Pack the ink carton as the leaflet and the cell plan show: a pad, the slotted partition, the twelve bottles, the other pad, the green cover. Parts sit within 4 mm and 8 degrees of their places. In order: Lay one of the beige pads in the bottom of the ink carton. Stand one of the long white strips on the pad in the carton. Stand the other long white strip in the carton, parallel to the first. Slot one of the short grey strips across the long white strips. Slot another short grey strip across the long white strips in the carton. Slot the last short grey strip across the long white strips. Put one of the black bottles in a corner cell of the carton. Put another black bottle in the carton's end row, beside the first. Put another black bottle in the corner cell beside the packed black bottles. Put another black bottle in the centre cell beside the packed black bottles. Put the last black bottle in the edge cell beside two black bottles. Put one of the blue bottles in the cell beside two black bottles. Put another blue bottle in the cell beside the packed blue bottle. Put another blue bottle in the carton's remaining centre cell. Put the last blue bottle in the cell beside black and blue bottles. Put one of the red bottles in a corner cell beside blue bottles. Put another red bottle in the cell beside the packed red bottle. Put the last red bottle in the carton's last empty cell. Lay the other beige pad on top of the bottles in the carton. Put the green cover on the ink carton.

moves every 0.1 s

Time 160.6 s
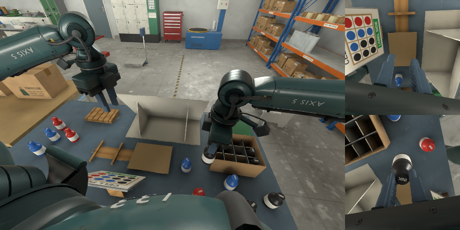C543 R535587308499600500469499405022e601527272 L449568331500600500538500592027e385533298 E523543

R557493533500495499500
R557502532500495499500
R557508532501495499500
R556514532501495499500
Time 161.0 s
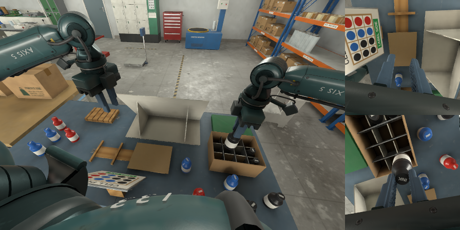C543 R560587322500600500476499403022e609529266 L449568331500600500538500592027e385533298 E523543

R556517532500495499500
R554519530500495499500
R550520528501496499500
R539517522501497499500
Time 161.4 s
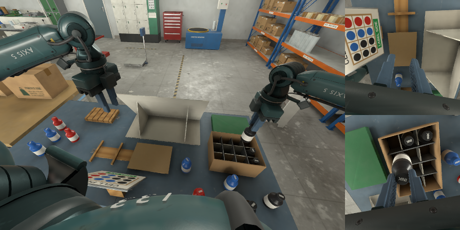C543 R580594333500600499482499402022e611535265 L449568331500600500538500592027e385533298 E523543

R526512516
R512506508500498500500
R503501503500499500500
hold
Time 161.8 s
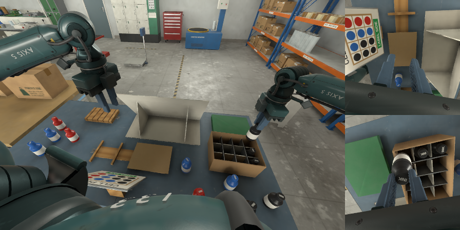C543 R590598339499600500485499401022e609537267 L449568331500600500538500592027e385533298 E523543

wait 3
R499500500
hold
R499500500
hold
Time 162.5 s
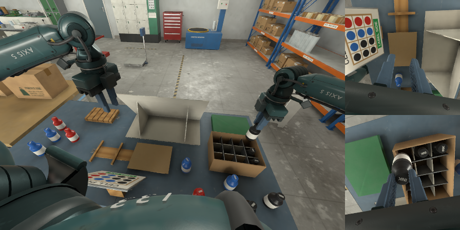C543 R589598339500600500484500401022e609537267 L449568331500600500538500592027e385533298 E523543

hold
hold
R502500496
R503502493500501500507
R502505494e504497496
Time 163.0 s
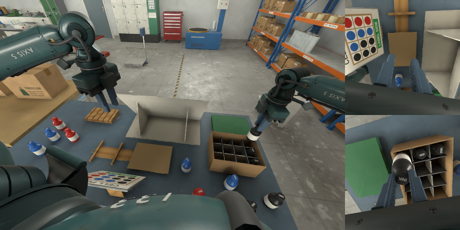C543 R590598338500600500484500401023e611537266 L449568331500600500538500592027e385533298 E523543

R499508497e501499499
R499515500
R501524501
R501532499
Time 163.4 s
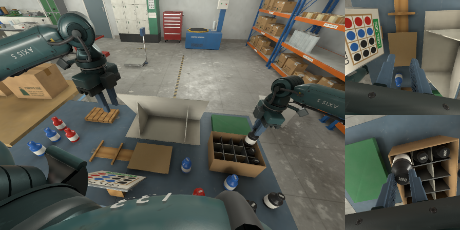C543 R590607337500600500483500401023e610539266 L449568331500600500538500592027e385533298 E523543

R500536497
R499535498
R500531500
R500522501
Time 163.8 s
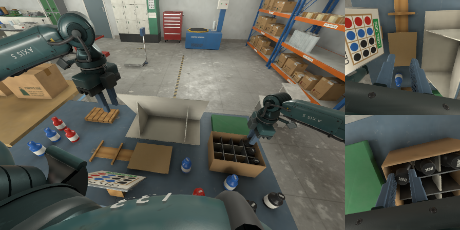C543 R590620337500600500483500401023e609547267 L449568331500600500538500592027e385533298 E523543

R500514501
R500508501
R500506500
hold
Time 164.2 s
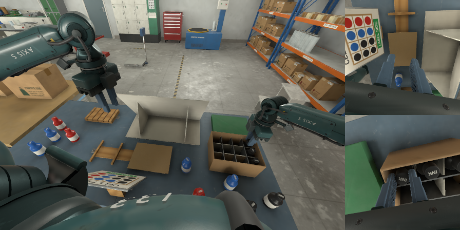C543 R590624337500600500483500401023e608549268 L449568331500600500538500592027e386533298 E523543

R500505499
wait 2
R500503499500500500510
R500501498500500500504
hold
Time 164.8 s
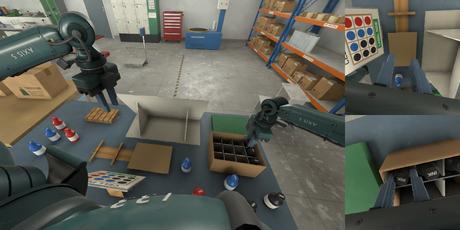C543 R590624337500600500483500401027e609549267 L449568331500600500538500592027e385533298 E523543

hold
hold
hold
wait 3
R500489500
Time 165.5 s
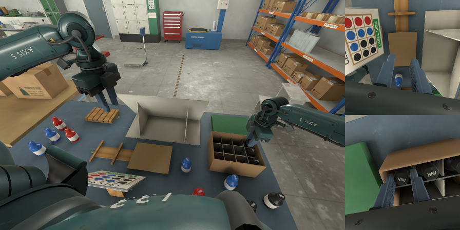C543 R590624337500600500483500401027e609549267 L449568331500600500538500592027e385533298 E523543

R500478499
R499471496
R496473489500499501515
R491481473501496506500
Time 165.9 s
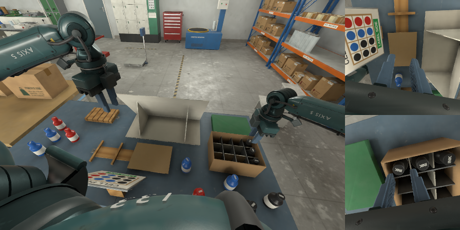C543 R590613334499600500484500401032e612543264 L449568331500600500538500592027e386533298 E523543

R487492456501493511500
R484498443501492514500
R481499438501492515500
R480499436500492515500e525503447
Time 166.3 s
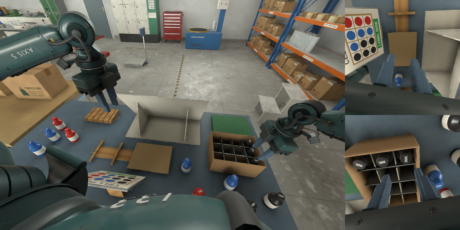C543 R583611313482598502495501400042e625544245 L449568331500600500538500592027e385533298 E523543

R481500435499491514500e520503447
R482500436499491514500e515501449
R482500440499492514500e511503450
R486499453499494511500
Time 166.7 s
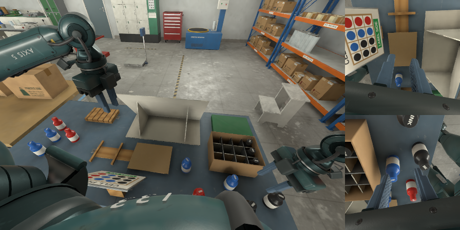C543 R576611289465594499506501400042e632545223 L449568331500600500538500592027e385533298 E523543

R491499467498496508500
R495500483
hold
R499500499500499500500
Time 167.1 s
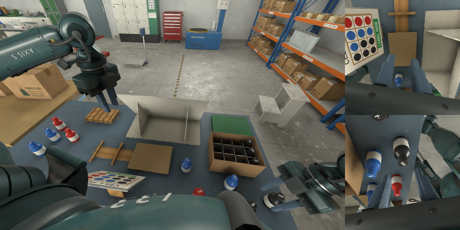C543 R573611277457590496510500401042e633545216 L449568331500600500538500592027e385533298 E523543

R500500500
hold
hold
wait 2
R501501500
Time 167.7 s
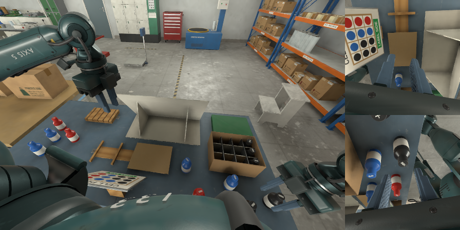C543 R573611277457590495511500401042e633545216 L449568331500600500538500592027e385533298 E523543

hold
hold
hold
R494510499
R489520498
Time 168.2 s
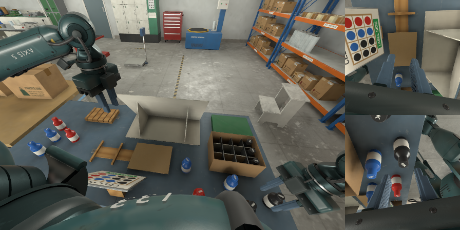C543 R572613277457590495511500401042e633546216 L449568331500600500538500592027e385533298 E523543

R488525497
R490525498500500501500
R492522499
R494519499
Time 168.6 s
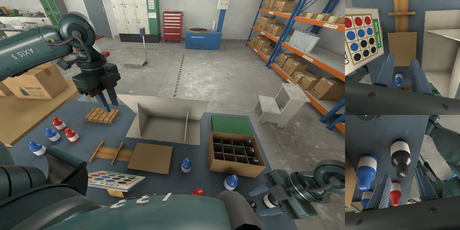C543 R568623276456590495511500401042e632550220 L449568331500600500538500592027e385533298 E523543

R497511499
hold
hold
R501500500500500500475
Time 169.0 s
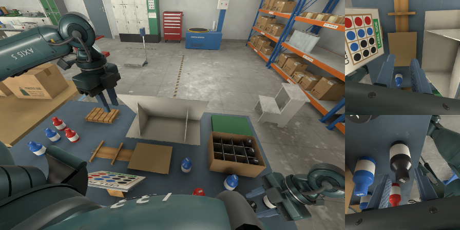C543 R567626276456590495511500401042e632552220 L449568331500600500538500592027e385533298 E523543

hold
R500500500
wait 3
R500500500500500500494
hold
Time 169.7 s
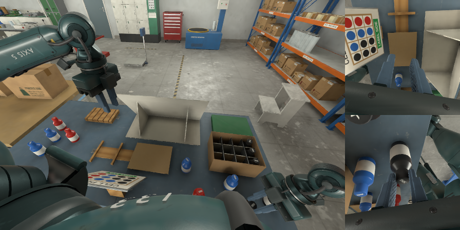C543 R567626276456590495511500401022e632552220 L449568331500600500538500592027e385533298 E523543

hold
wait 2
R500487501
R500473503e502487499
R502462510500502500500
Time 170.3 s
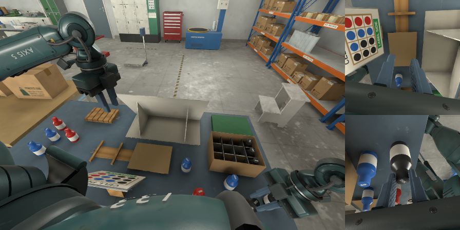C543 R567618277456590495511500401022e632549220 L449568331500600500538500592027e385533298 E523543

R503457517500503500500
R505454527500504500500
R507453535500505500500
R507458542500506500500
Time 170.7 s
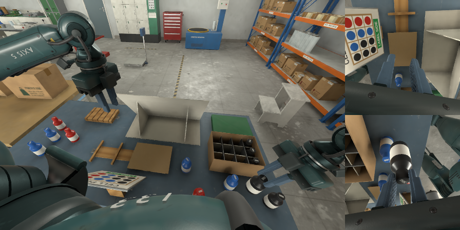C543 R569601287456590498505500400022e632543224 L449568331500600500538500592027e385533298 E523543

R508466547500507500500
R509482552500508500500e491491535
R510496555500509500500
R510508555500509499500
